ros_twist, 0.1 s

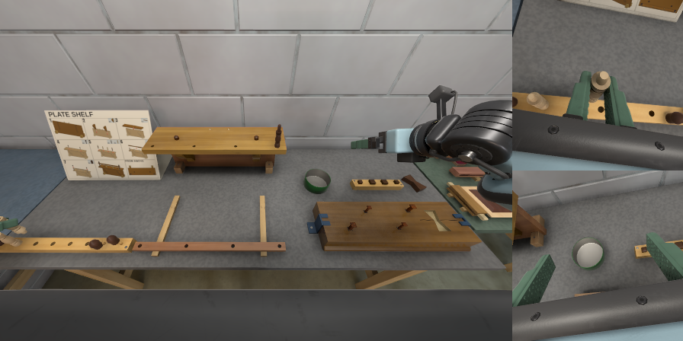R 506 -323 1114, 74 6 -67, 8 -100 0, 110. L 351 670 969, 74 -7 -66, -9 -100 0, 17. Base. Head 0 47. Camera 142 0 1399, 68 0 -73, 0 -100 0

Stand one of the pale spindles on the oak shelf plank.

right_twist: {linear: {x: 0.000, y: 0.000, z: 0.000}, angular: {x: 0.00, y: 0.00, z: 0.00}}
right_gripper: {position: 0.110}
left_twist: {linear: {x: 0.088, y: -0.213, z: 0.056}, angular: {x: -0.01, y: 0.22, z: -0.07}}
left_gripper: {position: 0.007}
cmd_vel: {linear: {x: 0.000, y: 0.000}, angular: {z: 0.00}}
head: {pan: 0.00, tilt: 0.00}
